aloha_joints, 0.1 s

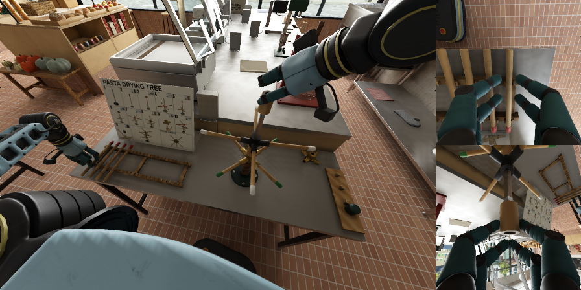R joints 128 35 -97 111 105 -53 -60, 458 40 1183, 42 56 -71, -78 62 2, 24, tips 19 -18 130, 19 22 131, -19 5 130, -19 -5 130. L joints 115 114 -122 77 -98 79 66, 234 683 828, 0 0 -100, -15 99 0, 21, tips 19 18 131, 19 -19 131, -19 -18 131, -19 19 131. Torso joints 673. Base. Camera 123 31 1368, 58 23 -78, 37 -93 0
[2.012, 1.982, -2.136, 1.348, -1.707, 1.378, 1.145, 0.19, 0.019, 0.018, 0.131, 0.019, -0.019, 0.131, -0.019, -0.018, 0.131, -0.019, 0.019, 0.131, 2.233, 0.618, -1.691, 1.942, 1.827, -0.917, -1.044, 0.21, 0.019, -0.018, 0.130, 0.019, 0.022, 0.131, -0.019, 0.005, 0.130, -0.019, -0.005, 0.130, 0.673, 0.000, 0.000, 0.000]

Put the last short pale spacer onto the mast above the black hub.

[2.012, 1.982, -2.137, 1.348, -1.707, 1.376, 1.145, 0.19, 0.019, 0.019, 0.131, 0.019, -0.018, 0.131, -0.019, -0.018, 0.131, -0.019, 0.019, 0.131, 2.204, 0.630, -1.728, 1.993, 1.757, -0.867, -1.001, 0.08, 0.019, -0.003, 0.125, 0.019, -0.003, 0.121, -0.019, -0.014, 0.118, -0.019, 0.014, 0.118, 0.674, 0.000, 0.000, 0.000]
